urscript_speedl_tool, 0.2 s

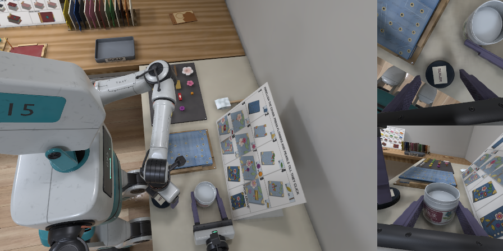R 88 881 207, -15 31 94, 99 0 16, 78. L -66 863 201, 0 100 0, 75 0 -66, 102. Base. Camera 898, 3 87 49, 100 -3 0

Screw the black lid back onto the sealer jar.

speedl(in_tool([0.000, 0.000, 0.000, 0.00, 0.00, 0.00]), a=5) # right
rq_move(118) # right
speedl(in_tool([0.002, 0.001, 0.011, 0.02, 0.01, -0.05]), a=5) # left
rq_move(52) # left
set_base([0.000, 0.000, 0.00])
